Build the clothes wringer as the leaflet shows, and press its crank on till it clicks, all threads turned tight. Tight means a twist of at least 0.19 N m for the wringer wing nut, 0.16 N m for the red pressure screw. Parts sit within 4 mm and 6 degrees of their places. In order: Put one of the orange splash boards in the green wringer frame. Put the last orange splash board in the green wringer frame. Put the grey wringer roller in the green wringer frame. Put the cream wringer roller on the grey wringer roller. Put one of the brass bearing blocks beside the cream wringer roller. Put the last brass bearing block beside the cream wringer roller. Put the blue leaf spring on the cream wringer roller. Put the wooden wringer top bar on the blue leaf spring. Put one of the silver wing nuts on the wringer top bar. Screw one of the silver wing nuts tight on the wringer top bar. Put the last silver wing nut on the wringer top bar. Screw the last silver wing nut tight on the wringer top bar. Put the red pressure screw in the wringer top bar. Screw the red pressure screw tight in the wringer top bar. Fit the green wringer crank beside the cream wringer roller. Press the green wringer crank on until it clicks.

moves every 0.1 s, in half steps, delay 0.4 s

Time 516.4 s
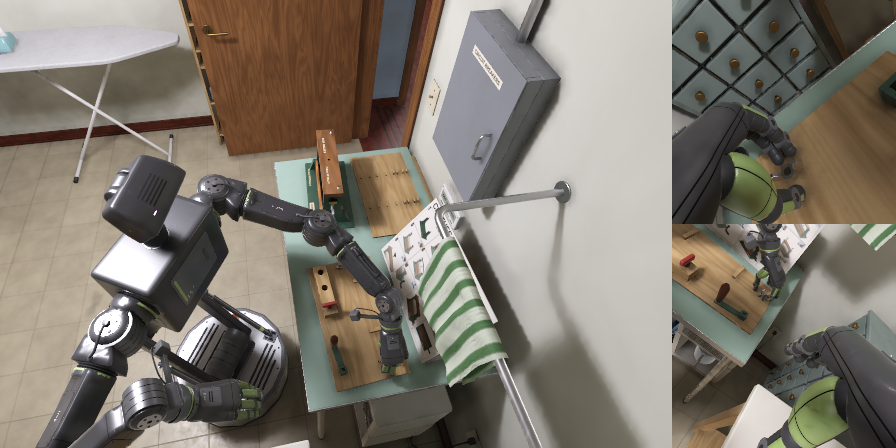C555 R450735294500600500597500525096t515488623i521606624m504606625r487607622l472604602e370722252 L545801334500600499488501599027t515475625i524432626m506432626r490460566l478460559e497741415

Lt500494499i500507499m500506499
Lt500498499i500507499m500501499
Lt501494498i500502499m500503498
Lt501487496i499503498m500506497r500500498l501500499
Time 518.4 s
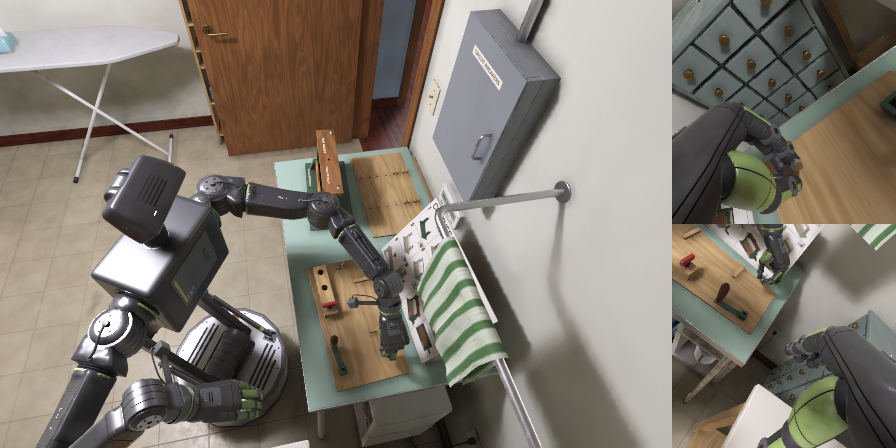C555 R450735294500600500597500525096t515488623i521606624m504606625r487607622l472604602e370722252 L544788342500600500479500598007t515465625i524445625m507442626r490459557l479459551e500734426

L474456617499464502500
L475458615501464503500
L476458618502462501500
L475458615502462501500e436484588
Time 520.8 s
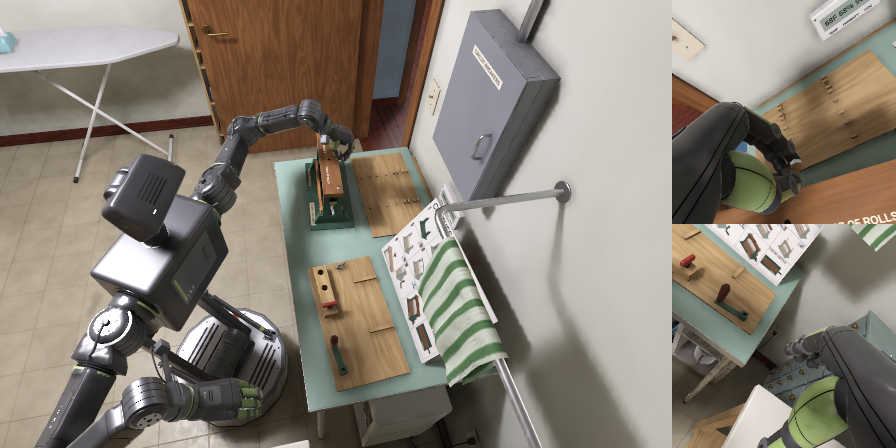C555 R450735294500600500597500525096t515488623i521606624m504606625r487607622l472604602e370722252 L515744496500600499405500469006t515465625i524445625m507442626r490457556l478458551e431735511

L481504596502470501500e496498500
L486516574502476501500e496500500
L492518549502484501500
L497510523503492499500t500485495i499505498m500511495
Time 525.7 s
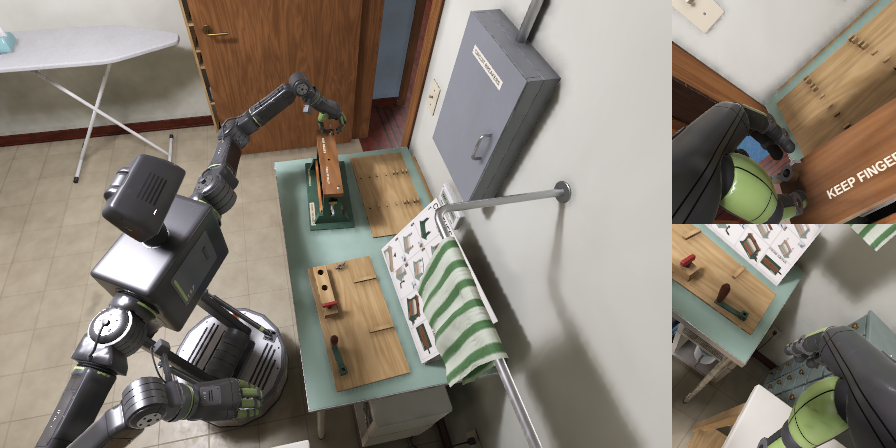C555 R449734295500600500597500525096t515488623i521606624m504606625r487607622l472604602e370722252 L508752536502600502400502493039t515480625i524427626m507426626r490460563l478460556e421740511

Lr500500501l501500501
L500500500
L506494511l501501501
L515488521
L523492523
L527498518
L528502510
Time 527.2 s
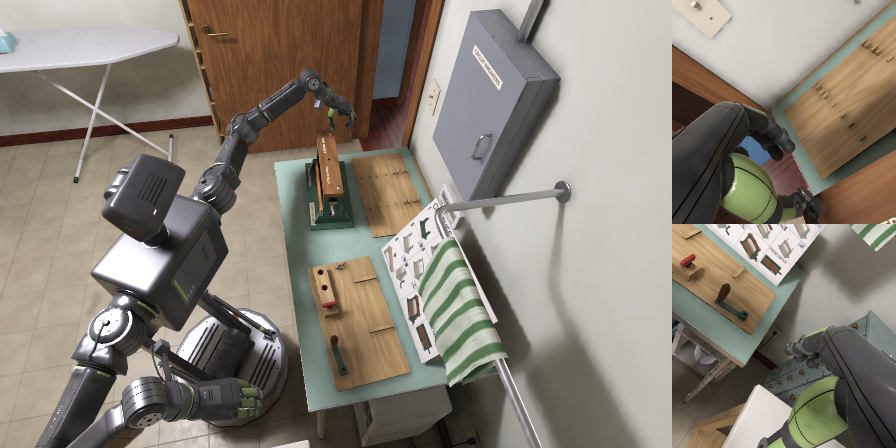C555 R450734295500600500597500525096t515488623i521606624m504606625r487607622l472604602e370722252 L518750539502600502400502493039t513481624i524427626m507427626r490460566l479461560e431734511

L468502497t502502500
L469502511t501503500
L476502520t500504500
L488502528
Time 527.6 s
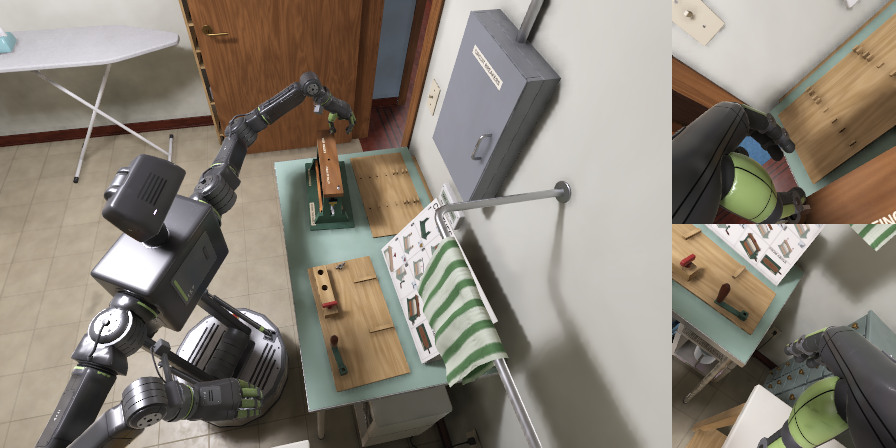C555 R450734295500600500597500525096t515488623i521606624m504606625r487607622l472604602e370722252 L516750533502600502400502493035t515477624i524427626m507427626r490460566l479461560e428737511

L498502530t499503500
L511502526t498502500
L522502520
L528502510t497500500
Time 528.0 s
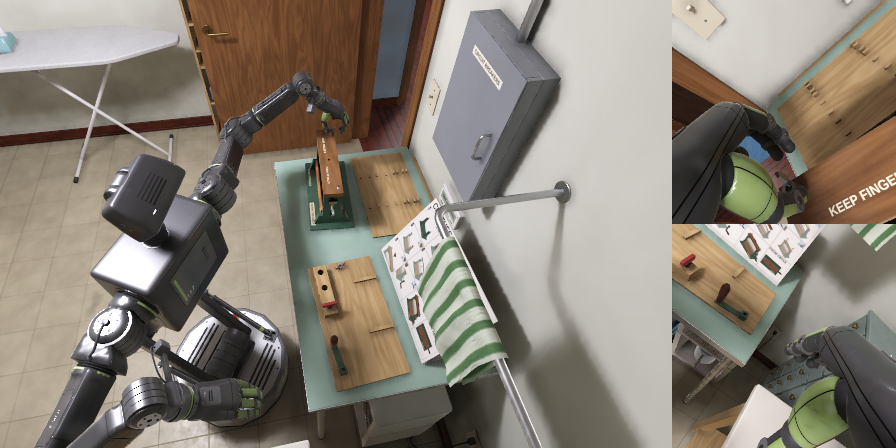C555 R449735294500600500597500525096t515488623i521606624m504606625r487607622l472604602e370722252 L510750535502600502400502492036t517478624i524427626m507427626r490460566l479461560e424739511

L530502500
L527502488t498498500
L523500477t499497500
L513500471t501496500
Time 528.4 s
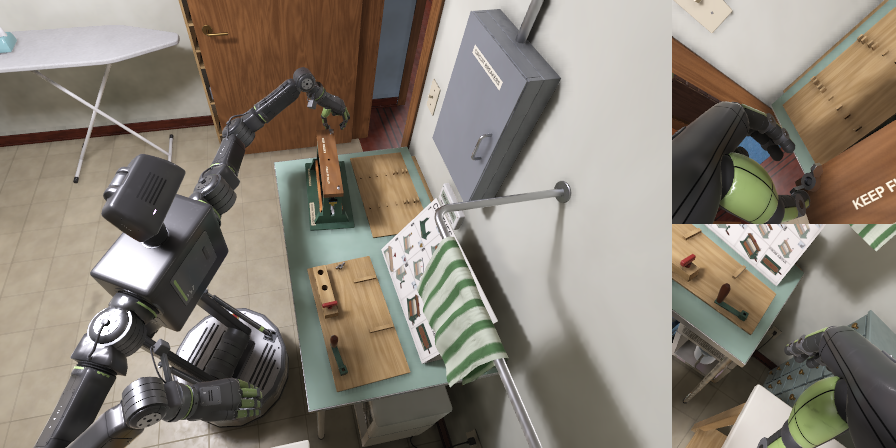C555 R449734294500600500597500525096t515488623i521606624m504606625r487607622l472604602e370722252 L511750540502600502400502492039t517482624i524427626m507427626r490460566l479461560e427737511

L501502468t502496500
L488502471t504497500
L480502476t504498500
L471502486t505499500
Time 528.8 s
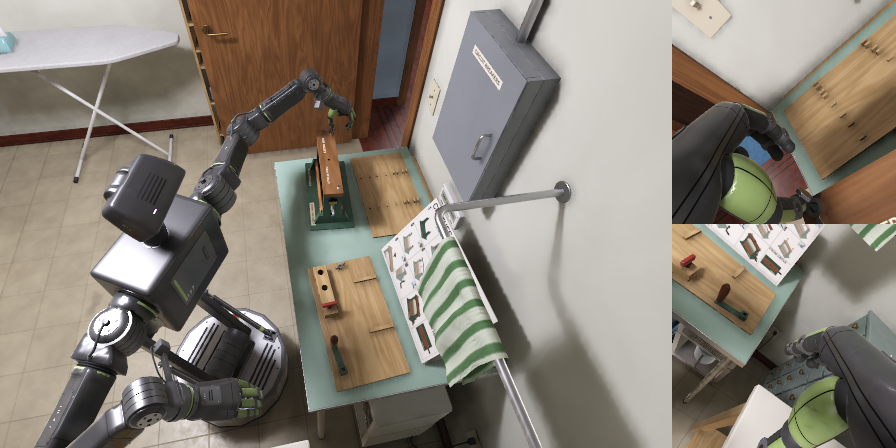C555 R450734295500600500597500525096t515488623i521606624m504606625r487607622l472604602e370722252 L517750540502600502400502493041t513483624i524427626m507427626r490460566l479461560e431735511

L468502499t503501501e479520498
L471502512t502502501e487514499
L478502521t501503501
L488502528t500504500
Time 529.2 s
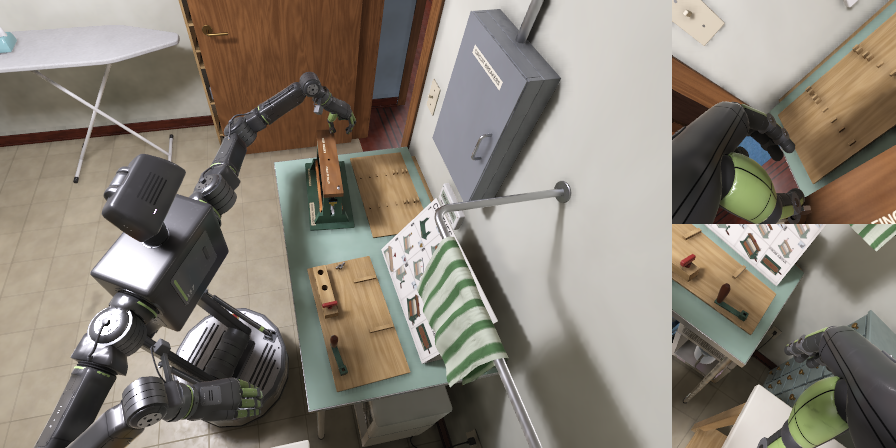C555 R450734295500600500597500525096t515488623i521606624m504606625r487607622l472604602e370722252 L516750533502600502400502493035t514477624i524427626m507427626r490460566l479461560e427736511

L499502528t498503500
L512502527t497503500
L521502522
L528502510t497500499
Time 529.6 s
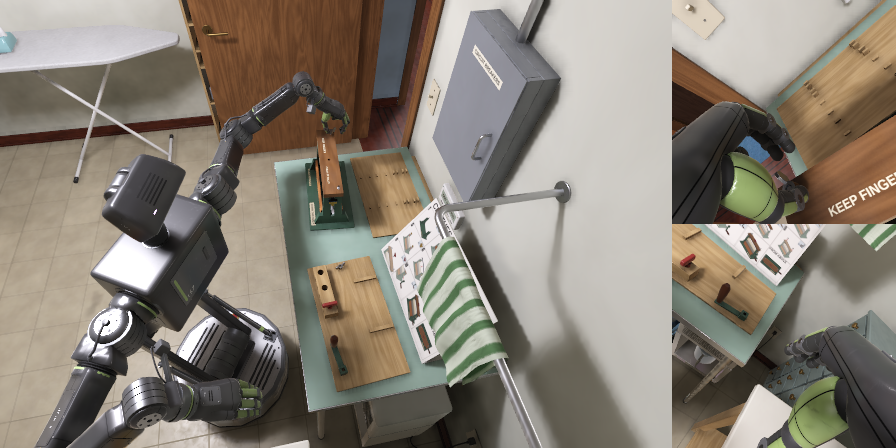C555 R449735294500600500597500525096t515488623i521606624m504606625r487607622l472604602e370722252 L510750535502600502400502492035t518477625i524427626m507427626r490460566l479461560e424739511

L531502498t497498499
L528502486
L523500477t499496500
L510500472t500496500
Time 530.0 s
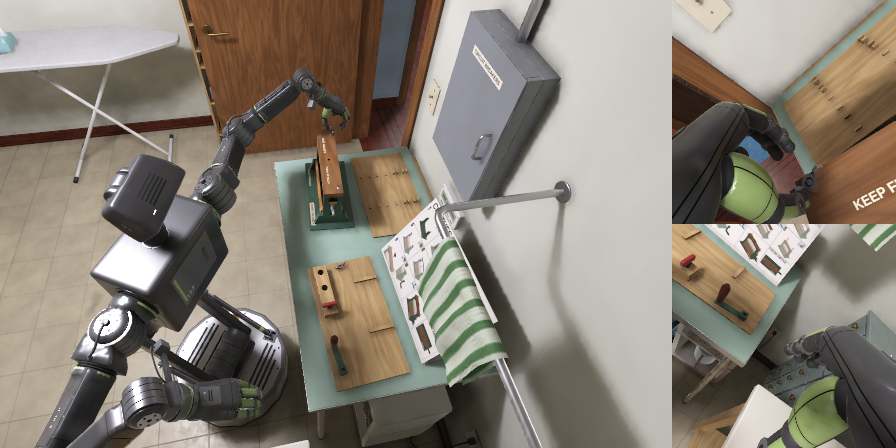C555 R449734294500600500597500525096t515488623i521606624m504606625r487607622l472604602e370722252 L512750540502600502400502492040t517482625i524427626m507427626r490460566l479461560e427737511

L501502468t502496500
L487502470
L477502477t504498500
L472502488t504500500
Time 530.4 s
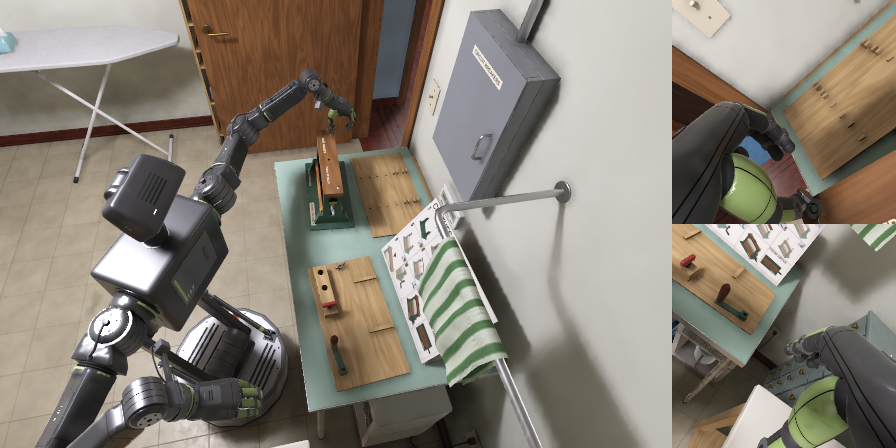C555 R450734295500600500597500525096t515488623i521606624m504606625r487607622l472604602e370722252 L517751539502600502400502493040t513483624i524427626m507427626r490460566l479461560e431735511

L470502500t504502500e481516498
L471502512t502503500
L478502521t501504501
L488502528
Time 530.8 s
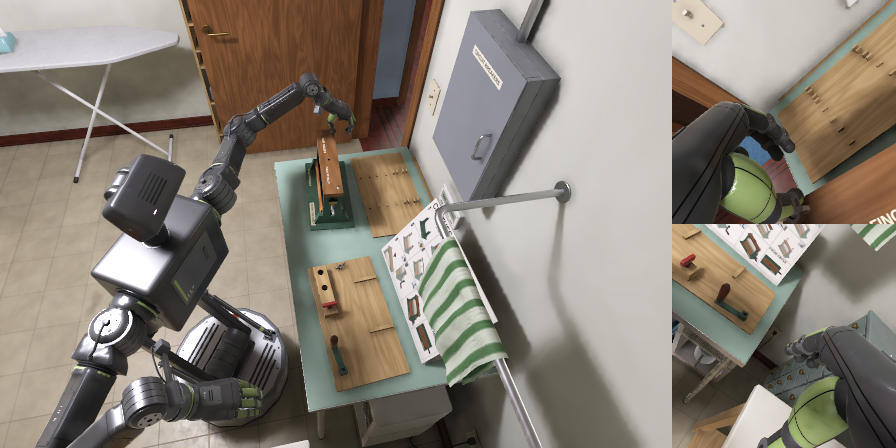C555 R450735295500600500597500525096t515488623i521606624m504606625r487607622l472604602e370722252 L516751533502600502400502493034t513476624i524427626m507427626r490460566l479461560e427736511

L501502529t498503501
L513502525t497502500
L522502520
L528502510t497500499
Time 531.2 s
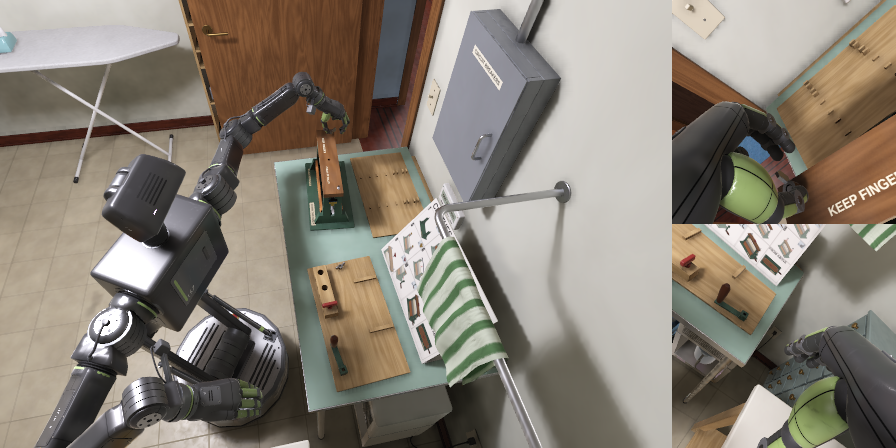C555 R450734294500600500597500525096t515488623i521606624m504606625r487607622l472604602e370722252 L511751534502600502400502493035t517477624i524427626m507427626r490460566l479461560e424739511

L529502499t497498499
L528502486
L523502477t499496500
L511500470t501496500
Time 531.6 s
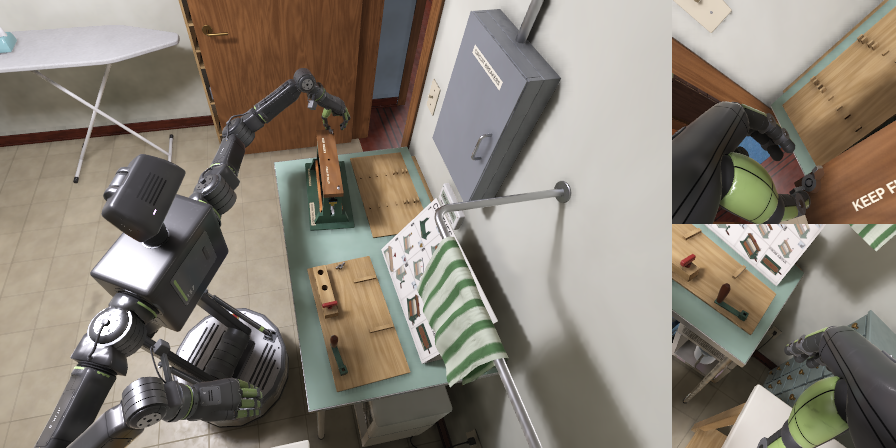C555 R449735294500600500597500525096t515488623i521606624m504606625r487607622l472604602e370722252 L512751540502600502400502493040t517482625i524427626m507427626r490460566l479461560e427737511

L498500469t503496500
L486502472
L477502477t504498500
L472502488t504500501
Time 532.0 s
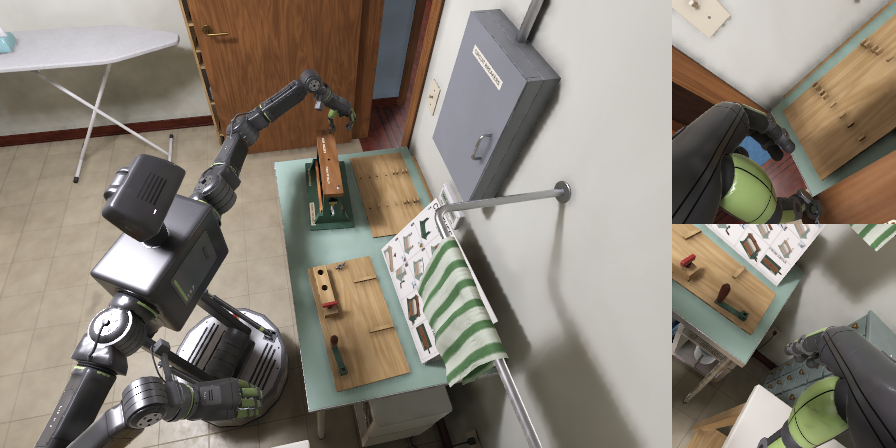C555 R450734295500600500597500525096t515488623i521606624m504606625r487607622l472604602e370722252 L518751539502600502400502493040t512482624i524427626m507427626r490460566l479461560e430735511

L470502500t503502501e481516498
L471502512
L480502522t501504500
L490502528t499504500
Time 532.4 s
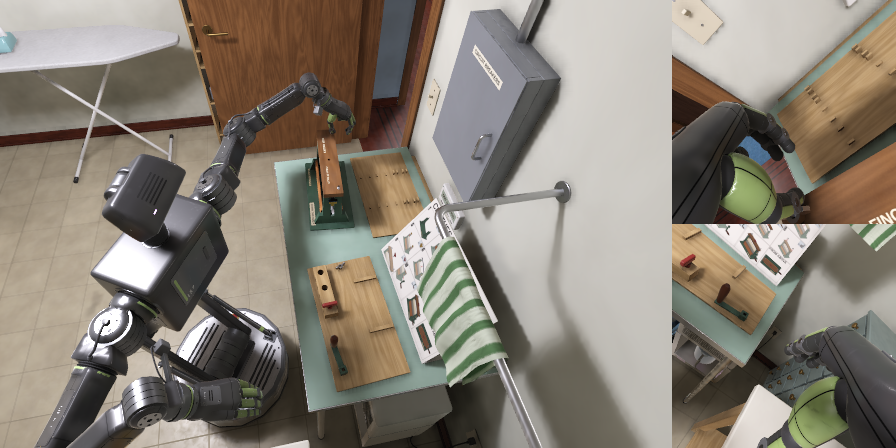C555 R450735295500600500597500525096t515488623i521606624m504606625r487607622l472604602e370722252 L516751533502600502400502493034t514477624i524427626m507427626r490460566l479461560e427736511

L501502529
L513502525t497502500
L520502519
L523502512t495498500
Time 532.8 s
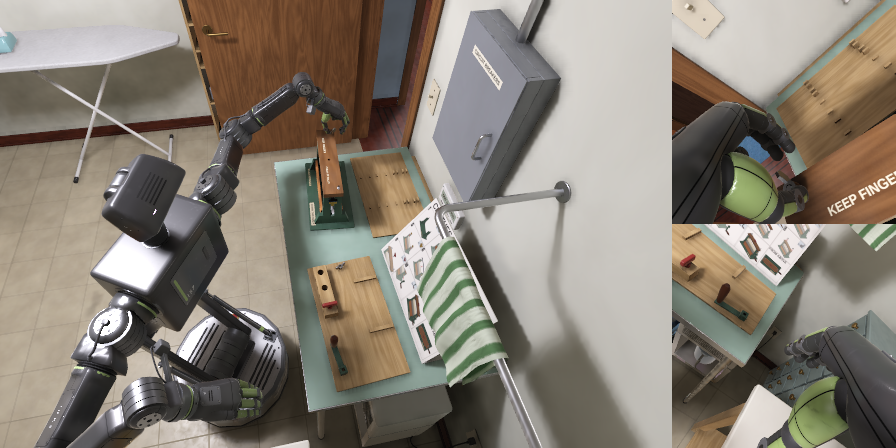C555 R449734294500600500597500525096t515488623i521606624m504606625r487607622l472604602e370722252 L511751534502600502400502493035t517477625i524427626m507427626r490460566l479461560e423739511

L521504507t494495500
L514502502t494493499
L508502501t494490499
Lt494488498
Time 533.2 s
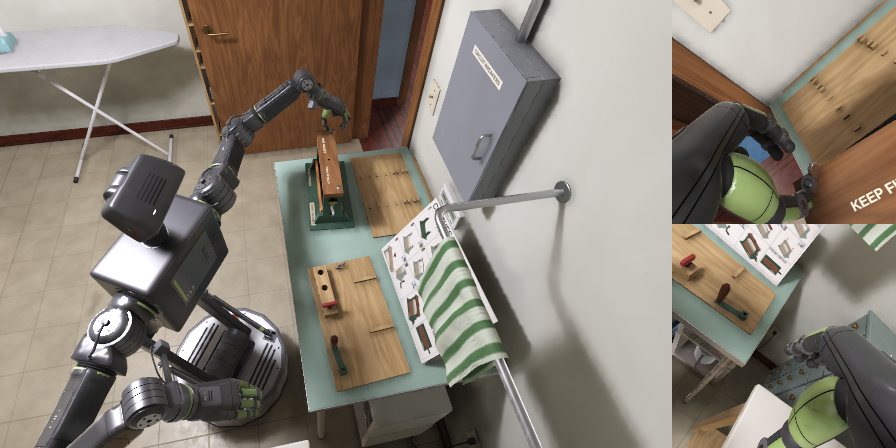C555 R449735294500600500597500525096t515488623i521606624m504606625r487607622l472604602e370722252 L512751540502600502400502492042t519484625i524427626m507427626r490460566l479461560e427737511

Lt494486498
Lt494485498
L510502502t495484498
L519502502t496483497
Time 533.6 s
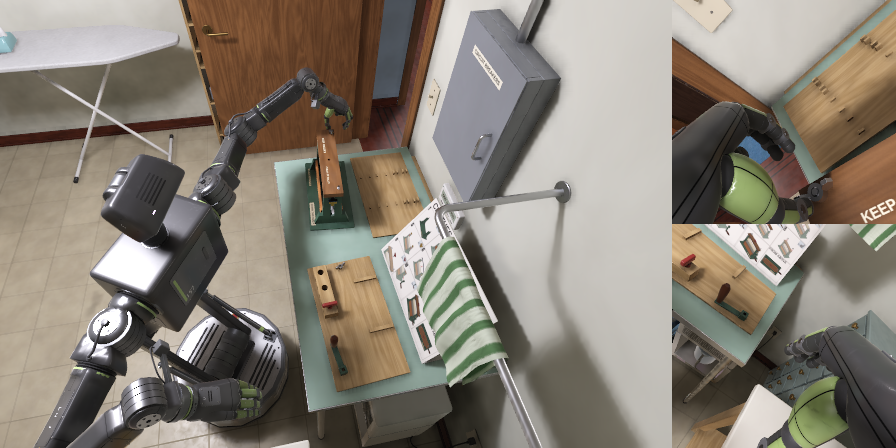C555 R449735294500600500597500525096t515488623i521606624m504606625r487607622l472604602e370722252 L514751541501600502400502492046t517488625i524427626m507427626r490460566l479461560e429735511

L523502501t497482497
Lt497480497
Lt498477497
Lt498475496
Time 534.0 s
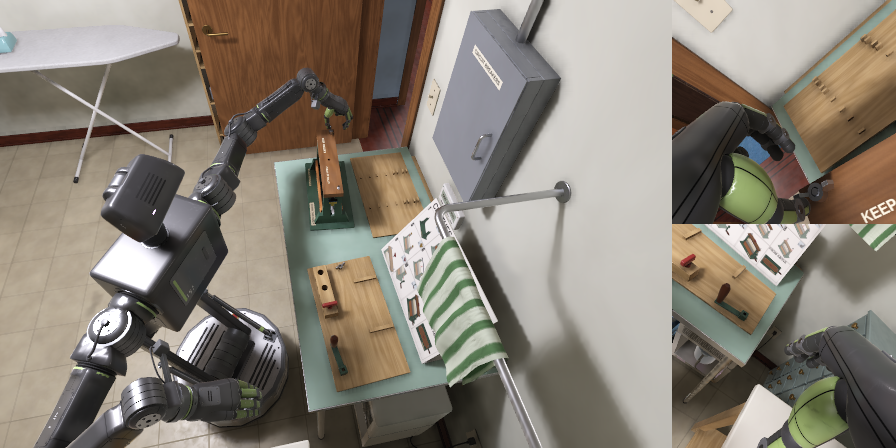C555 R449734294500600500597500525096t515488623i521606624m504606625r487607622l472604602e370722252 L514751541501600502400502492044t514487625i524427626m507427626r490460566l479461560e429735511

Lt498473496
Lt499472495
L516500498t499471495
L521500496t500470494
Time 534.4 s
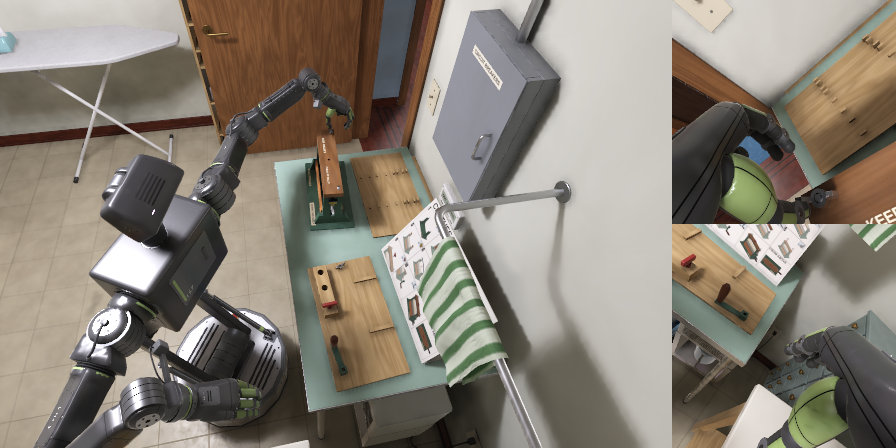C555 R449734294500600500597500525096t515488623i521606624m504606625r487607622l472604602e370722252 L516751541501600502400501492047t514489625i524427626m507427626r490460566l479461560e430735511

Lt500469494
L519500497t501468493
Lt502466493
Lt503465492
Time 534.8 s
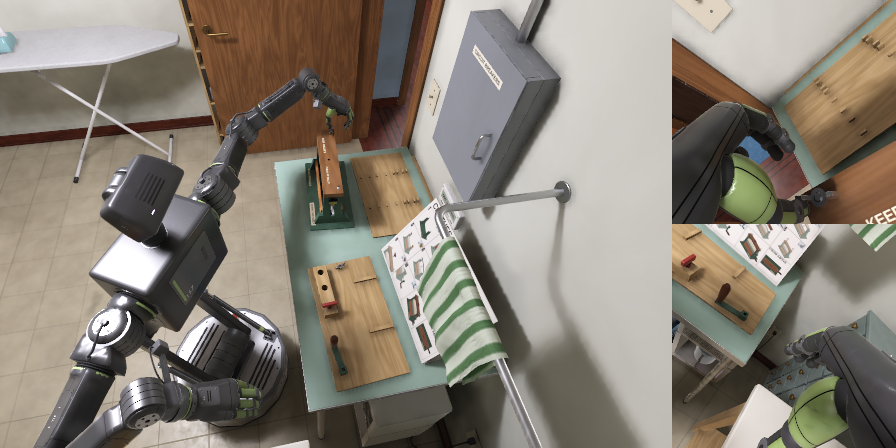C555 R449734294500600500597500525096t515488623i521606624m504606625r487607622l472604602e370722252 L516751541501600502400501492045t513487625i524427626m507427626r490460566l479461560e430735511

L519500497t503464491
L517500496t503464491
L507500499
L496500498t504464490
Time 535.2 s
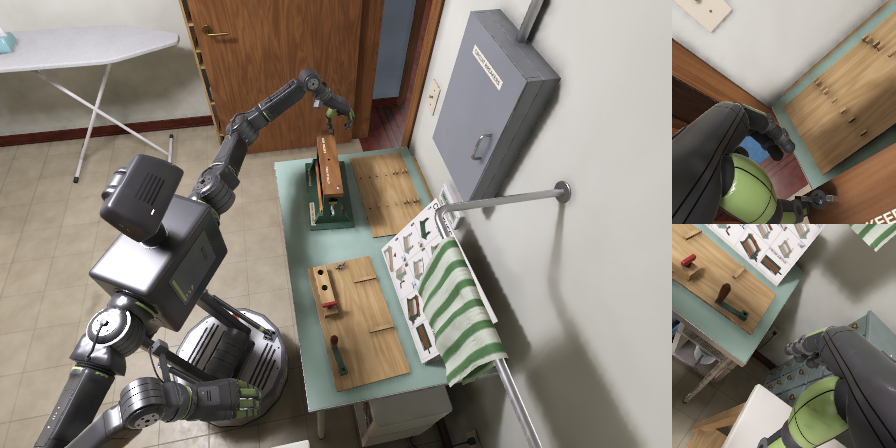C555 R449734294501600500597500525096t515488623i521606624m504606625r487607622l472604602e370722252 L516751541501600502400501492045t513487625i524427626m507427626r490460566l479461560e431734511

L490496498
L489488495
L495466496t504476492
L505446493t505483494e527492498
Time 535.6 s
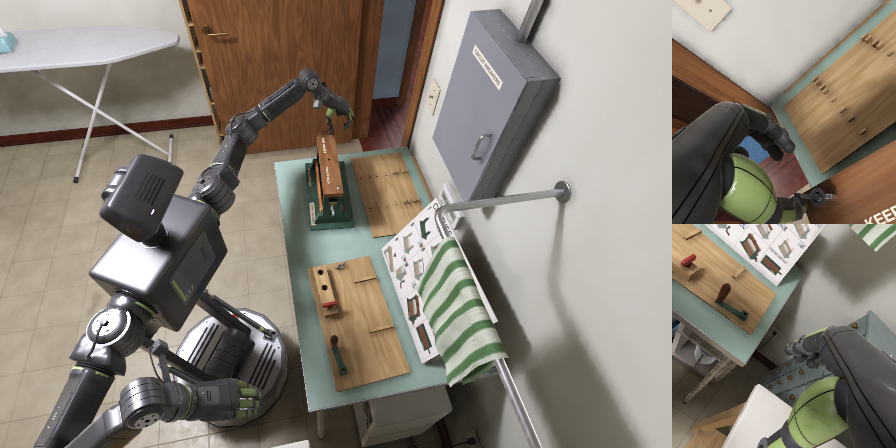C555 R449734294500600500597500525096t515488623i521606624m504606625r487607622l472604602e370722252 L515751541501600502400501492040t513482624i524427626m507427626r490460566l479461560e430735511

L505462493t502507503e522492499
Lt499523508
Lt498524507
Lt499517504
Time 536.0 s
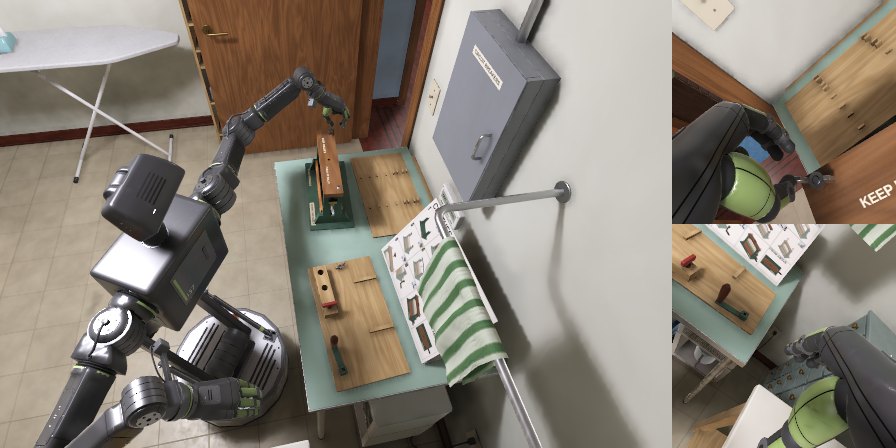C555 R449734295500600500597500525096t515488623i521606624m504606625r487607622l472604602e370722252 L512750542502600502400502492022t512464621i524427626m507427626r490460566l479461560e427735511

Lt499508501
hold
L498500499
Lt500501500
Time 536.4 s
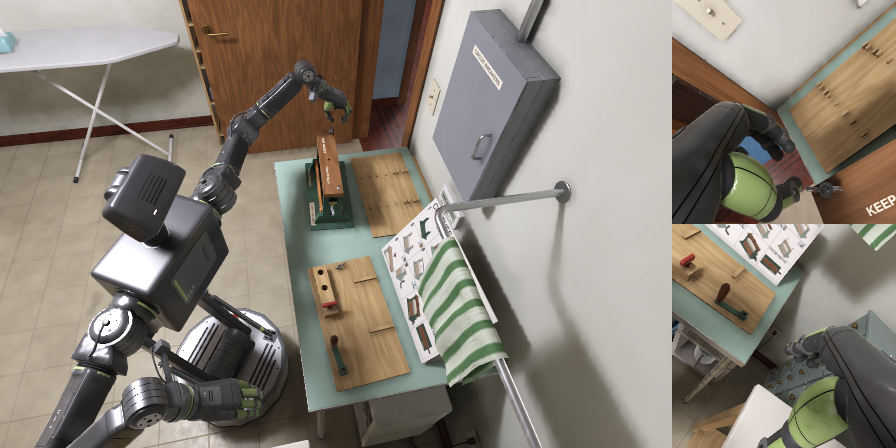C555 R449734294500600500597500525096t515488623i521606624m504606625r487607622l472604602e370722252 L513743541502600502400502493029t516471624i524427626m507427626r490460566l479461560e430734511

hold
hold
B500500503
B499499510
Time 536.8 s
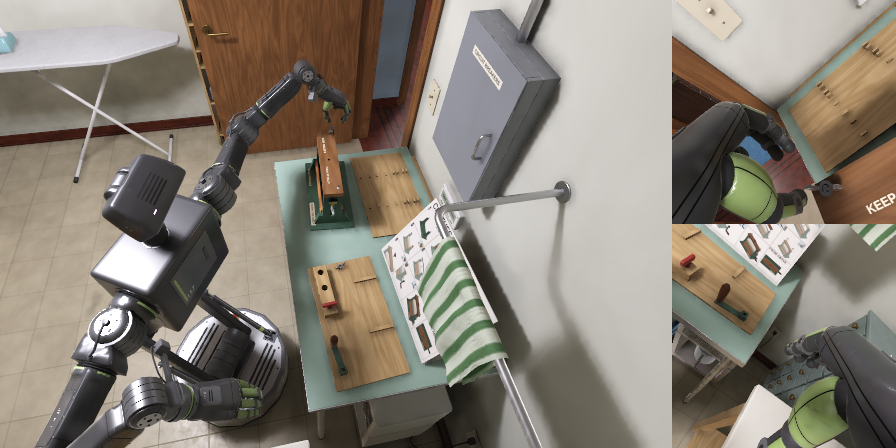C555 R450734295500600500597500525096t515488623i521606624m504606625r487607622l472604602e370722252 L512743541502600502400502493037t515479625i524427626m507427626r490460566l479461560e430734511

B498498522
B498496534
L498500499 B497495545
B497494554
B496493562
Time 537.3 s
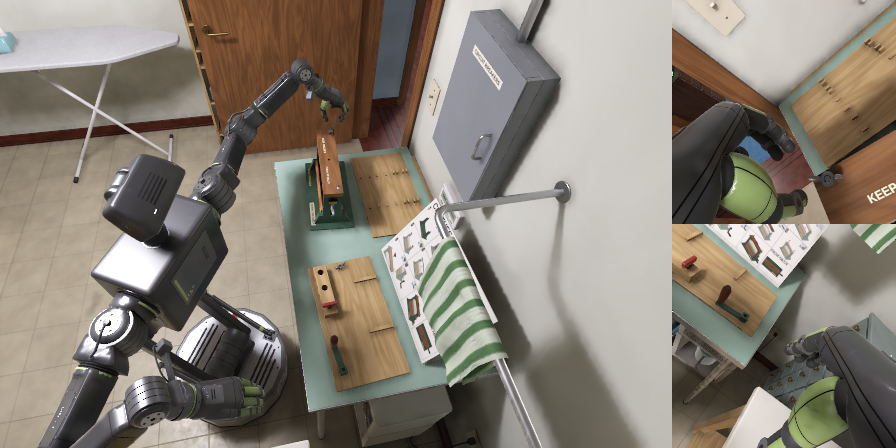C555 R451735296500600500596500527096t515488623i521606624m504606625r487607622l472604602e371722251 L509743543502600502400502491037t515480625i524427626m507427626r490460566l479461560e428734512

B496493569
B495492574
B495492577
B495491578
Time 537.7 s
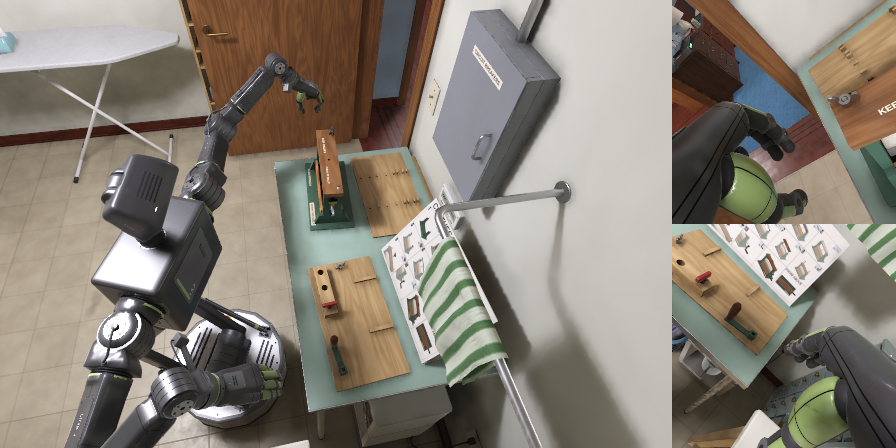C555 R460735302500600500593500538096t515488623i521606624m504606625r487607622l472604602e387722248 L488743554501600502402502479037t515480625i524427626m507427626r490460566l479461560e411734514

B495491579
B495492576
B496493571
B496493567
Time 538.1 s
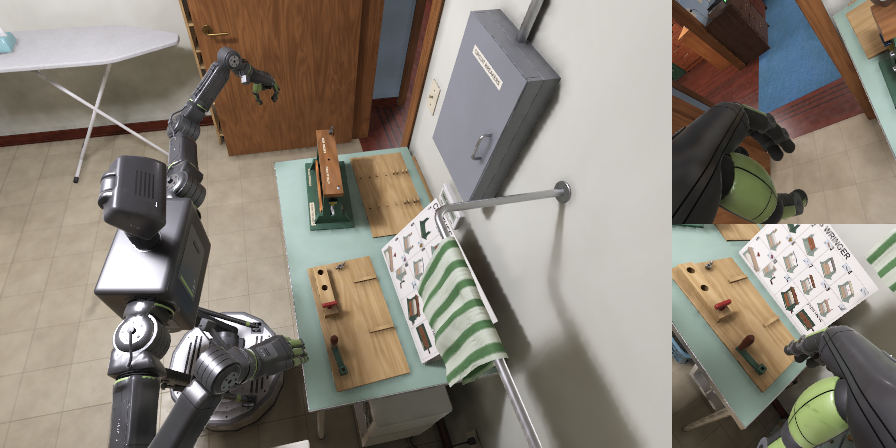C555 R475734318500600500580500560096t515488623i521606624m504606625r487607622l472604602e413722248 L440743570501600503410502455037t515480625i524427626m507427626r490460566l479461560e379734512

B496493559
B496494551
B497496542
B498497531
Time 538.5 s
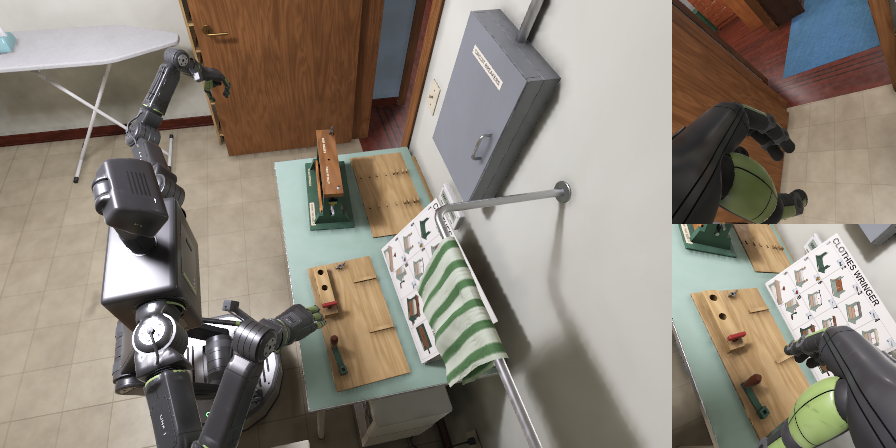C555 R485734335500600500565500576096t515488623i521606624m504606625r487607622l472604602e441722253 L394743573501600503423502437037t515480625i524427626m507427626r490460566l479461560e347734503

B499498519
B500499508
hold
hold
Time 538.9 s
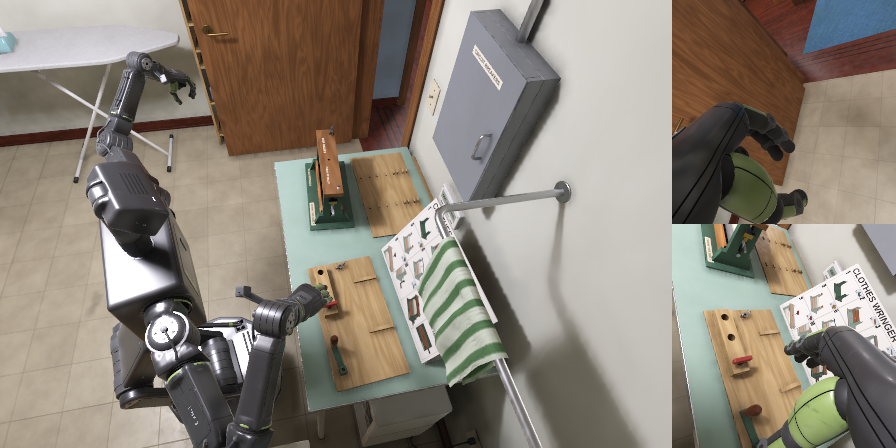C555 R489734347500600500553500585096t515488623i521606624m504606625r487607622l472604602e459722261 L365743569500600503433502426037t515480625i524427626m507427626r490460566l479461560e327734492

hold
hold
L523506477498508499500t500495500i500505500m500505500
L547512455496516500500t501486497i499507499m499507498r500500499l500500499
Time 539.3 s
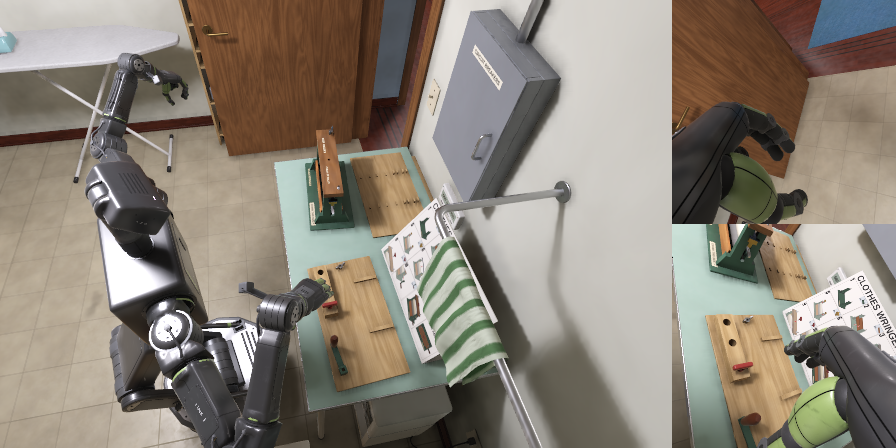C555 R489735349500600500551500586096t515488623i521606624m504606625r487607622l472604602e463722263 L360743568500600503435502424038t515480625i524427626m507427626r490460566l479461560e323734489

L566518437496520500500t500496500i500504500m500504500r500501500l500499500
L578520424497524501500t501484496i499508498m500508497r500500499l500500499
L586524415498528499500t500504501i500499500m500499501r500500501l500500501e488518486
L591524413498532499500r500499500e493516491
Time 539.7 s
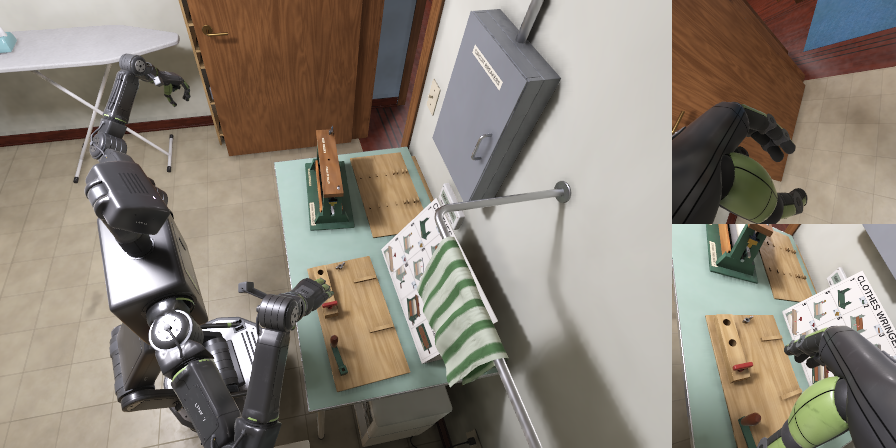C555 R489734349500600500551500586096t515488623i521606624m504606625r487607622l472604602e463722263 L364744565500600502431502427032t515477625i524430626m507430626r490460566l479461560e323735489

L592524411498532499500t499509502e496512494
L595524410498532499500e502504501
L595524410499532497500e505502504
L595524410501532498500r500501500e511494511
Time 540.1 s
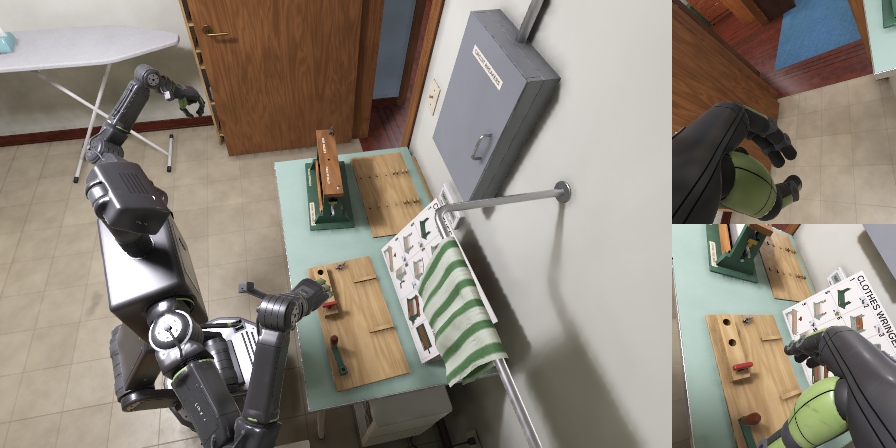C555 R489734349500600500551500586096t515488623i521606624m504606625r487607622l472604602e463722263 L380748549500600500419500441019t516468623i523434625m506434624r490460566l479461560e320738486

L592524411500530500500e518488519
L593524409498530499500e527486524
L595524410499532497500
L594524412501532498500
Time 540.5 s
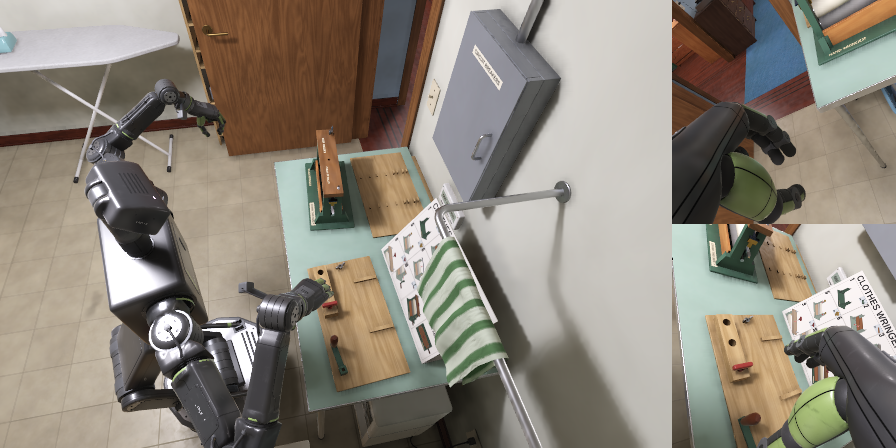C555 R490735349500600500551500586096t515488623i521606624m504606625r487607622l472604602e463722263 L400754529500600500407500462028t515475624i523432625m506432625r490459566l479461560e320739486

L592526411500530500500
L592524411498530499500
L595524410499532497500
L592524411501532498500
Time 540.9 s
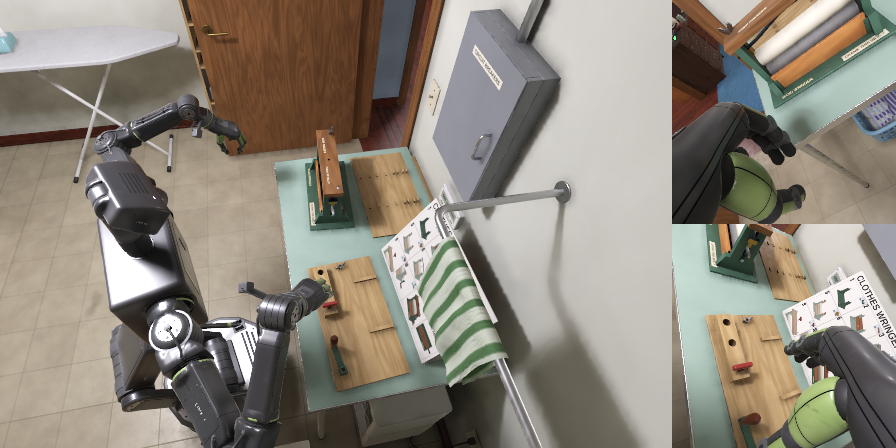C555 R489734349500600500551500586096t515488623i521606624m504606625r487607622l472604602e463722263 L420759510500600500401500484028t515475624i523432625m506432625r490460566l479461560e325735491

L592526411500532500500
L591524413500530500500
L594524412499530497500e620464520
L594524412499530497500e622462510
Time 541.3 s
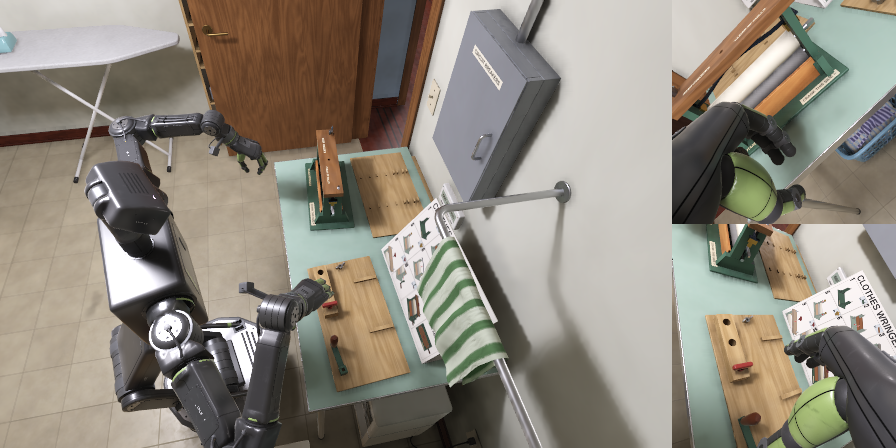C555 R490735349500600500551500586096t515488623i521606624m504606625r487607622l472604602e463722263 L437763493500600500400500504028t515475624i523432625m506432625r490460566l479461560e339727500

L594524412501530498500
L591524413501530498500
L592524411501532498500
L591524413499532497500
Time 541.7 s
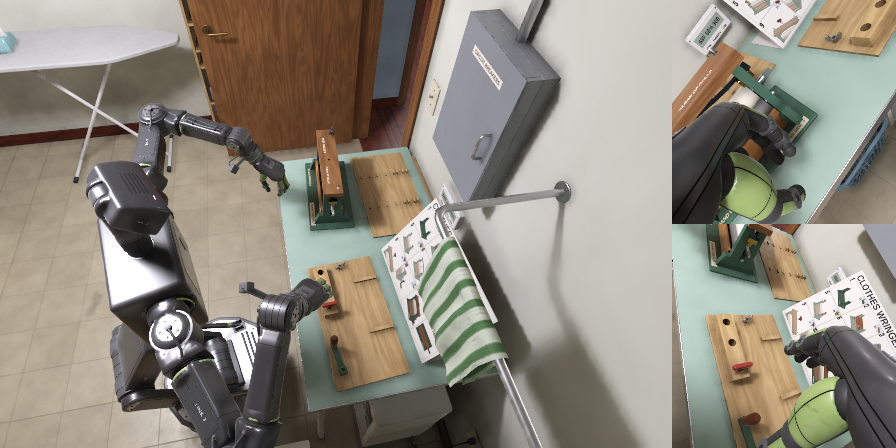C555 R490735349500600500551500586096t515488623i521606624m504606625r487607622l472604602e463722263 L457768473499600500404499528028t515475624i523432625m506432625r490460566l479461560e362719506

L591528413499530497500e619508460
L591534415501530498500e618516448
L591536415501530498500e616526436
L590538417499530497500
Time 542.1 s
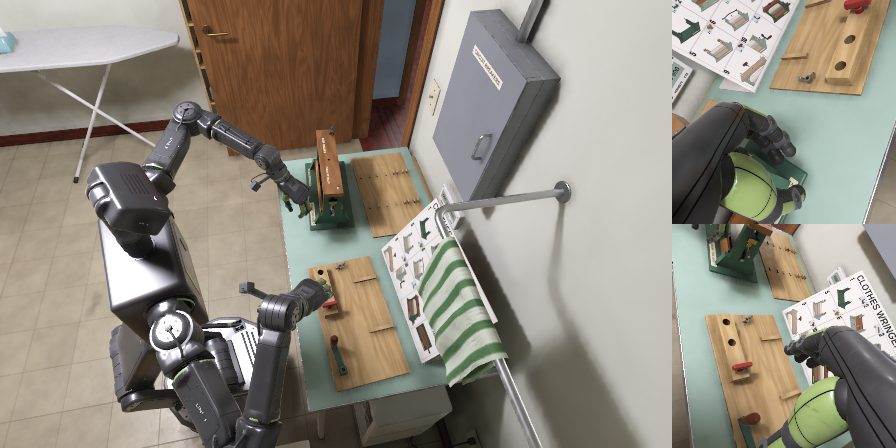C555 R490735349500600500551500586096t515488623i521606624m504606625r487607622l472604602e463722263 L479774451498600500415499552028t515475624i523432625m506432625r490460566l479461560e391715504

L584536420499528497500
L574534427501524498500
L560536445501520498500
L542536462501514498500
